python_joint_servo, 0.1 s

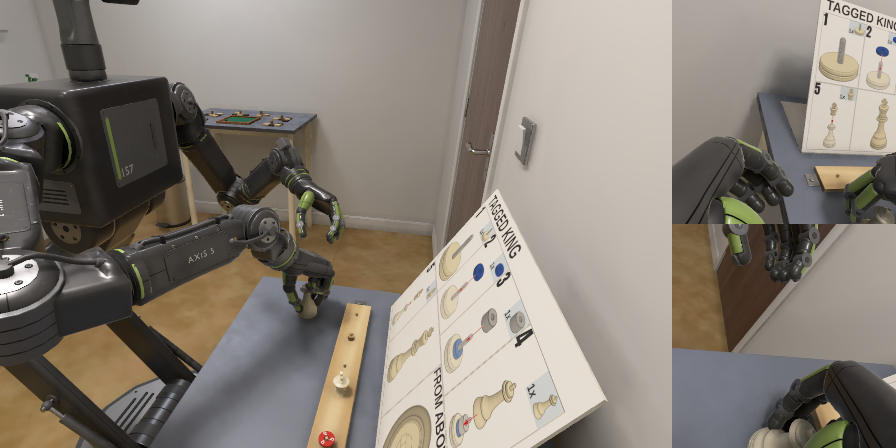R joints 68 46 -82 110 62 -51 16, 462 -87 26, 2 1 -100, 63 78 2, 22, tips 12 27 124, 24 62 124, 7 65 124, -10 43 56, -22 42 51. L joints 13 25 -18 126 40 -66 60, 445 59 98, 7 -78 -62, -100 -9 0, 42, tips 15 -19 124, 21 -75 125, 4 -75 125, -12 -76 122, -28 -78 109. Torso joints 414. Base. Camera 627 -681 481, -17 89 -43, 98 20 2
right.servo_j([1.180, 0.798, -1.424, 1.922, 1.088, -0.894, 0.282])
right.gripper.move(0.022)
right.move_thumb(0.012, 0.027, 0.124)
right.move_index(0.024, 0.062, 0.124)
right.move_middle(0.007, 0.065, 0.124)
right.move_ring(-0.010, 0.043, 0.056)
right.move_little(-0.022, 0.042, 0.051)
left.servo_j([0.231, 0.434, -0.313, 2.206, 0.696, -1.160, 1.054])
left.gripper.move(0.042)
left.move_thumb(0.015, -0.019, 0.124)
left.move_index(0.021, -0.075, 0.125)
left.move_middle(0.004, -0.075, 0.125)
left.move_ring(-0.012, -0.076, 0.122)
left.move_little(-0.028, -0.078, 0.109)
torso.move(0.414)
base.move(0.000, 0.000, 0.000)

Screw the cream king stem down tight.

right.servo_j([1.077, 0.746, -1.388, 2.001, 0.711, -1.118, 0.859])
right.gripper.move(0.007)
right.move_thumb(0.018, 0.058, 0.112)
right.move_index(0.021, 0.049, 0.120)
right.move_middle(0.006, 0.050, 0.118)
right.move_ring(-0.011, 0.043, 0.056)
left.servo_j([0.235, 0.433, -0.313, 2.202, 0.697, -1.162, 1.054])
left.move_thumb(0.015, -0.018, 0.124)
left.move_index(0.021, -0.076, 0.125)
left.move_ring(-0.012, -0.077, 0.122)
left.move_little(-0.028, -0.077, 0.109)
